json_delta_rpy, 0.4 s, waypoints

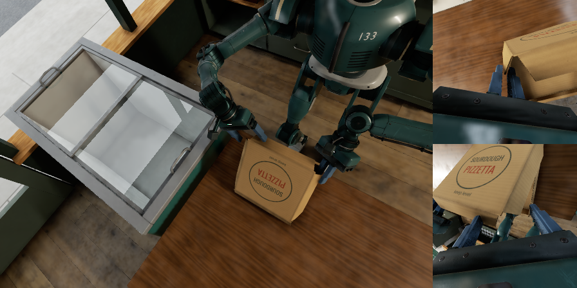R 488 -108 1044, -5 49 -87, 23 -84 -49, 90. L 484 135 1009, 63 -5 -77, -39 -88 -26, 11. Base. Camera 772 148 1800, -24 -40 -88, -57 80 -20

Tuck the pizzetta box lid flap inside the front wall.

{"right": {"position": {"x": -0.1, "y": 0.3, "z": -0.5}, "rotation": {"roll": -0.3, "pitch": 0.0, "yaw": -0.1}}, "left": {"position": {"x": 3.0, "y": 23.1, "z": -8.1}, "rotation": {"roll": -18.0, "pitch": 12.7, "yaw": 6.3}, "grip": 0.13}}
